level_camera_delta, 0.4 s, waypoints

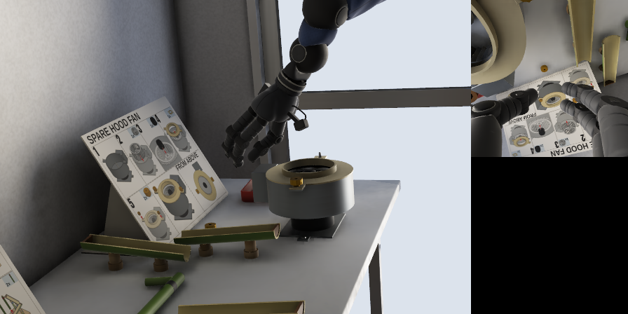R -17 423 1622, -55 80 25, -65 -22 -73, 36, tips 0 -30 176, 15 28 178, -15 29 178. Base. Camera 1412, -2 26 97, 100 9 0

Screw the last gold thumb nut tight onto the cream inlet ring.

R452540532537435475499i500500500m500500500 B500500500
